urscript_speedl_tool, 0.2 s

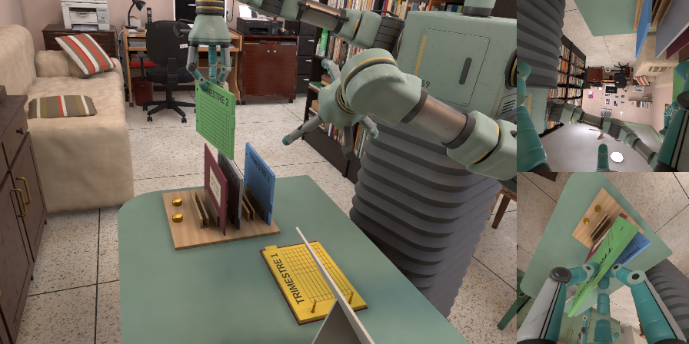R -94 227 866, 4 99 -10, 87 2 49, 2, tips 0 -14 146, 5 4 145, -6 5 144. L 160 241 748, -5 50 87, -80 49 -33, 142, tips 0 104 131, 90 -52 132, -90 -52 133. Base. Camera 567, 3 46 89, 100 -7 0

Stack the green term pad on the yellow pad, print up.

speedl(in_tool([-0.049, 0.093, -0.072, 0.03, -0.37, -0.59]), a=5) # right
rq_move(218) # right
set_thumb([0.000, 0.000, 0.000]) # right
set_index([0.000, 0.000, 0.000]) # right
set_middle([0.000, 0.000, 0.000]) # right
speedl(in_tool([0.000, 0.000, 0.000, 0.00, 0.00, 0.00]), a=5) # left
rq_move(0) # left
set_thumb([0.000, 0.000, 0.000]) # left
set_index([0.000, 0.000, 0.000]) # left
set_middle([0.000, 0.000, 0.000]) # left
set_base([0.000, 0.000, 0.00])
